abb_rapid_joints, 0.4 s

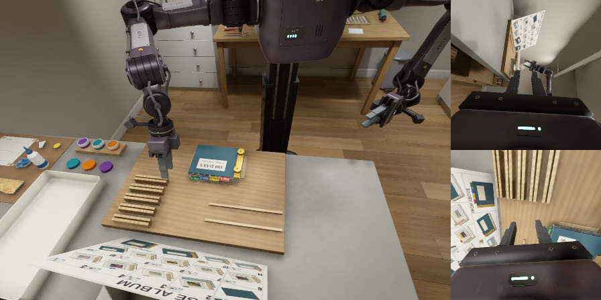R joints 106 85 -112 103 -66 -11 20, 482 -469 137, 33 -9 -94, -94 5 -33, 40. L joints 22 88 -91 117 39 43 -38, 337 195 132, 48 -88 0, 0 0 100, 24. Torso joints 796. Base. Camera 908 -265 663, -68 -3 -73, 4 100 -8
T_ROB_R: MoveAbsJ [105.6,85.1,-112.4,102.6,-66.0,-10.6,19.6], vmax, fine, tool0;
T_ROB_R: g_MoveTo 40.3;
T_ROB_L: MoveAbsJ [21.8,88.1,-91.3,116.7,38.7,43.4,-38.3], vmax, fine, tool0;
T_ROB_L: g_MoveTo 24.3;
Set_torso [795.8];
Set_base [0.0,0.0,0.0];

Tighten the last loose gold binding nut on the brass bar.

T_ROB_R: MoveAbsJ [105.6,85.2,-112.3,103.0,-66.1,-10.7,19.9], vmax, fine, tool0;
